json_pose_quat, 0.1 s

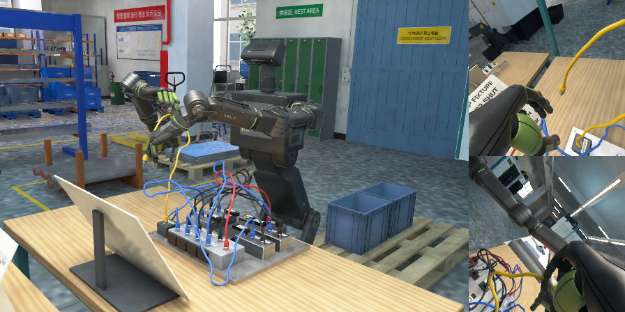R 526 -60 408, 12 61 -79, -19 79 58, 0, tips 18 36 107, 19 51 108, 7 45 63, -10 43 56, -22 42 51. L 642 22 290, -21 -18 -96, -65 76 0, 35, tips 14 -21 125, 24 -72 125, 6 -72 125, -10 -40 66, -21 -39 60. Base. Camera 1553 1011 612, -77 -60 -23, -62 79 3
{"right": {"position": [0.526, -0.060, 0.408], "rotation": [0.090, -0.071, 0.942, 0.314], "gripper": 0.000, "thumb": [0.018, 0.036, 0.107], "index": [0.019, 0.051, 0.108], "middle": [0.007, 0.045, 0.063], "ring": [-0.010, 0.043, 0.056], "little": [-0.022, 0.042, 0.051]}, "left": {"position": [0.642, 0.022, 0.290], "rotation": [0.133, 0.343, -0.929, 0.048], "gripper": 0.035, "thumb": [0.014, -0.021, 0.125], "index": [0.024, -0.072, 0.125], "middle": [0.006, -0.072, 0.125], "ring": [-0.010, -0.040, 0.066], "little": [-0.021, -0.039, 0.060]}, "base": [0.000, 0.000, 0.000]}

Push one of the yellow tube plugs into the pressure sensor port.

{"right": {"position": [0.513, -0.064, 0.406], "rotation": [0.070, -0.123, 0.938, 0.317], "thumb": [0.018, 0.043, 0.103], "index": [0.020, 0.044, 0.104], "little": [-0.021, 0.041, 0.051]}, "left": {"position": [0.642, 0.023, 0.291], "rotation": [0.133, 0.337, -0.931, 0.045], "thumb": [0.015, -0.022, 0.125], "index": [0.024, -0.071, 0.126], "middle": [0.006, -0.071, 0.125], "ring": [-0.011, -0.040, 0.066], "little": [-0.021, -0.038, 0.060]}}
